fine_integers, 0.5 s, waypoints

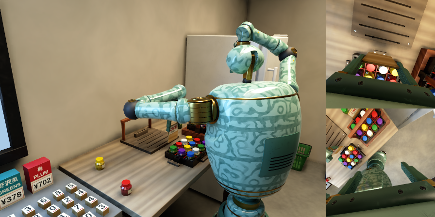R 332 -169 451, 0 0 -100, 0 -100 0, 110. L 410 199 136, 13 8 -99, 50 -87 0, 89. Base. Camera -701 730 642, 88 -37 -31, -38 -92 1
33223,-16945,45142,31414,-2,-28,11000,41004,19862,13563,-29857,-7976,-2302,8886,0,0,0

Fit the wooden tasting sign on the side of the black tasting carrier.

33232,-16961,45139,31415,0,-10,11000,39357,18834,12545,-29858,-8025,-2127,7897,0,-4,1
